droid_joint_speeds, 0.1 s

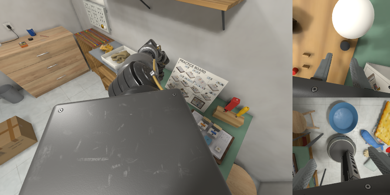R joints 167 61 -135 140 -83 40 -162, 309 -399 545, 0 0 -100, -64 -77 0, 110. L joints 44 70 -95 41 -44 24 16, 290 774 84, 0 -1 -100, 82 57 -1, 38. Torso joints 933. Base. Head 80 52. Camera 62 75 822, 11 60 -79, 98 -17 0

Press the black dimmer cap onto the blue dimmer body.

[0.03, 0.01, 0.01, 0.02, -0.01, 0.03, 0.01, 0.00, -0.17, -0.34, -0.23, -0.66, 0.24, 0.45, 0.07, 0.65, -0.003, 0.000, 0.000, 0.00, 0.00, 0.00]
